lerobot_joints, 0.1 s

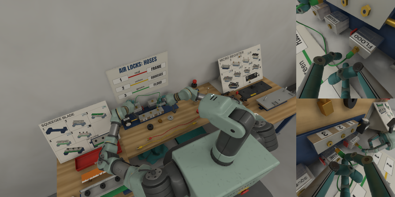R joints 52 32 -58 91 -121 47 152, 622 -32 111, 45 72 -52, 28 44 85, 12, tips 0 28 103, 7 2 143, -7 2 143. L joints 50 32 -46 81 -126 51 150, 697 123 124, 61 -59 -52, -38 36 -85, 29, tips 0 -29 102, 17 -9 146, -17 -9 146. Torso joints 437. Base. Camera -98 246 986, 67 -19 -72, -39 -92 -11
{"right_j1.pos": 51.6, "right_j2.pos": 32.2, "right_j3.pos": -58.2, "right_j4.pos": 90.9, "right_j5.pos": -120.5, "right_j6.pos": 47.1, "right_j7.pos": 151.5, "right_grip.pos": 9, "right_thumb_x.pos": 0.0, "right_thumb_y.pos": 28.1, "right_thumb_z.pos": 102.6, "right_index_x.pos": 6.9, "right_index_y.pos": 1.6, "right_index_z.pos": 142.6, "right_middle_x.pos": -6.9, "right_middle_y.pos": 1.9, "right_middle_z.pos": 142.7, "left_j1.pos": 50.3, "left_j2.pos": 31.6, "left_j3.pos": -46.3, "left_j4.pos": 81.0, "left_j5.pos": -126.1, "left_j6.pos": 51.5, "left_j7.pos": 150.1, "left_grip.pos": 20, "left_thumb_x.pos": 0.0, "left_thumb_y.pos": -28.8, "left_thumb_z.pos": 102.2, "left_index_x.pos": 17.0, "left_index_y.pos": -9.4, "left_index_z.pos": 146.3, "left_middle_x.pos": -16.7, "left_middle_y.pos": -9.1, "left_middle_z.pos": 146.3, "t1.pos": 437.2, "forward.pos": 0.0, "left.pos": 0.0, "turn_left.pos": 0.0}

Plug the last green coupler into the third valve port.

{"right_j1.pos": 51.6, "right_j2.pos": 32.2, "right_j3.pos": -58.2, "right_j4.pos": 91.0, "right_j5.pos": -120.5, "right_j6.pos": 47.1, "right_j7.pos": 151.5, "right_grip.pos": 0, "right_thumb_x.pos": 0.0, "right_thumb_y.pos": 28.1, "right_thumb_z.pos": 100.5, "right_index_x.pos": 1.9, "right_index_y.pos": 0.6, "right_index_z.pos": 139.9, "right_middle_x.pos": -1.9, "right_middle_y.pos": 0.5, "right_middle_z.pos": 139.9, "left_j1.pos": 50.2, "left_j2.pos": 31.8, "left_j3.pos": -46.3, "left_j4.pos": 81.2, "left_j5.pos": -126.2, "left_j6.pos": 51.5, "left_j7.pos": 150.3, "left_grip.pos": 20, "left_thumb_x.pos": 0.0, "left_thumb_y.pos": -28.7, "left_thumb_z.pos": 102.3, "left_index_x.pos": 17.2, "left_index_y.pos": -9.3, "left_index_z.pos": 146.3, "left_middle_x.pos": -16.7, "left_middle_y.pos": -9.3, "left_middle_z.pos": 146.3, "t1.pos": 437.2, "forward.pos": 0.0, "left.pos": -0.1, "turn_left.pos": 0.0}
